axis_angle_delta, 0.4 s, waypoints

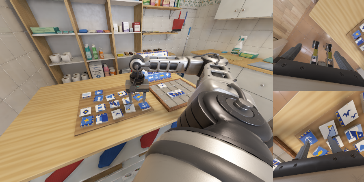R 327 -369 55, 0 -1 -100, 77 64 -1, 61. L 377 145 246, 0 0 -100, 0 -100 0, 110. Base. Head -52 36. Camera 95 -69 392, 50 -64 -58, -78 -62 0

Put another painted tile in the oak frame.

right position: 2.2 3.9 -1.1; rotation: 0.03 -0.04 1.00 12.5
left position: 0.0 0.0 0.0
base: 0.0 0.0 0.0
